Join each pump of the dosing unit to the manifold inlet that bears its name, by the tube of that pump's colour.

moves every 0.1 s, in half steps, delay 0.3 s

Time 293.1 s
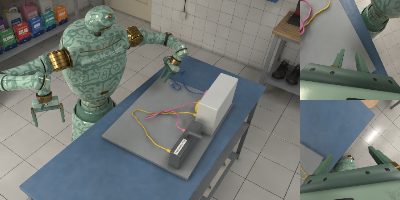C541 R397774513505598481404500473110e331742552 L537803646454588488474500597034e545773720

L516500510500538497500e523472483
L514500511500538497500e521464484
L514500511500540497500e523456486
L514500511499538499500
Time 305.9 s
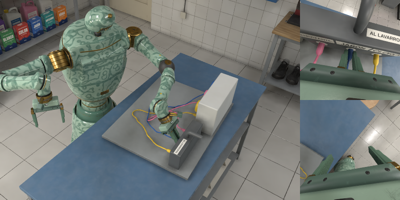C541 R398774513505598481404500473110e331742552 L556813528552580469449500414014e537759616

L494498503501500501520
L492496503
L482480513
L469464528e523476517
L466450554500502500500
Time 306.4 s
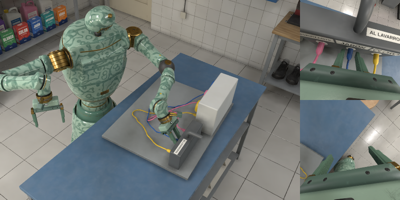C541 R397774513505598481404500473110e331742552 L555813528551580470449500414034e537759615

L474446578501506501500
L491452595503508503500
L505460603503508503500
L515466605504510504500
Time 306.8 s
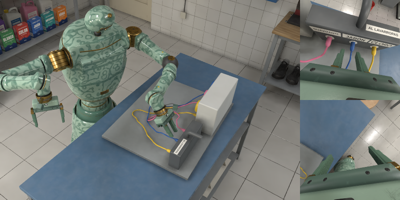C541 R397774513505598481404500473110e331742552 L549804536551580468448500415034e542755619

L522470606504510504500
L526472605504510504500
L526474605504510504500
L527474606504510501500
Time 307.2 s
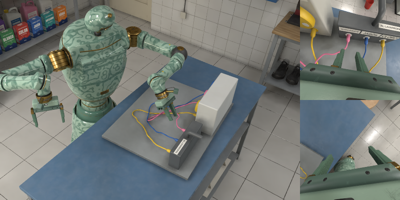C541 R397774513506598481404500473110e331742552 L550796557547582466442499419034e556750637

L527474606504510501500
L526474605504510504500
L526474605504510504500
L527474606503510503500
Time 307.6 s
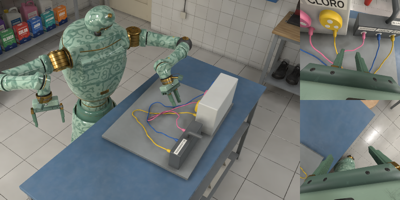C541 R397774513506598481404500473110e331742552 L555790579543583464436500424034e564747659

L526474602504510501500
L522478586504508501500
L516484564503506503500
L509492537
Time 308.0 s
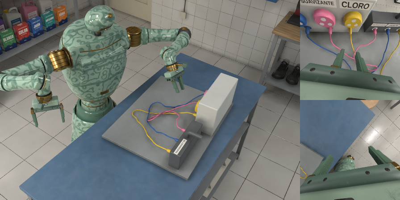C541 R397774513506598481404500473110e331742552 L561785601538585462430499429034e565745685

hold
hold
hold
hold
